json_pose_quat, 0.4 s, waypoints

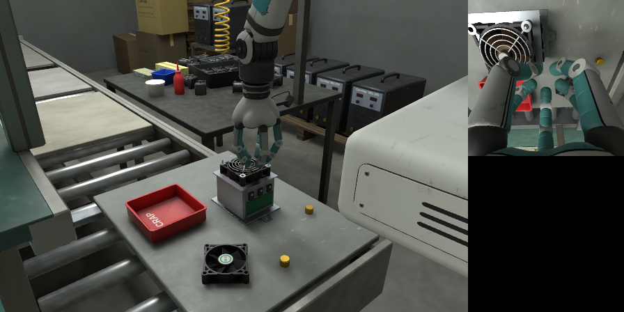R 569 -109 175, 0 0 -100, -48 88 0, 28, tips 0 -22 147, 21 -7 147, 13 17 147, -13 18 147, -21 -7 147. Base. Camera 28 452 566, 66 -60 -44, -68 -73 -1
{"arm": {"position": [0.569, -0.109, 0.175], "rotation": [0.003, 0.246, -0.969, 0.000], "gripper": 0.028, "thumb": [0.000, -0.022, 0.147], "index": [0.021, -0.007, 0.147], "middle": [0.013, 0.017, 0.147], "ring": [-0.013, 0.018, 0.147], "little": [-0.021, -0.007, 0.147]}, "base": [0.000, 0.000, 0.000]}

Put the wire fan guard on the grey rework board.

{"arm": {"position": [0.629, -0.136, 0.159], "rotation": [0.001, 0.194, -0.981, 0.000], "index": [0.020, -0.007, 0.147], "middle": [0.012, 0.017, 0.147], "ring": [-0.013, 0.017, 0.147]}}
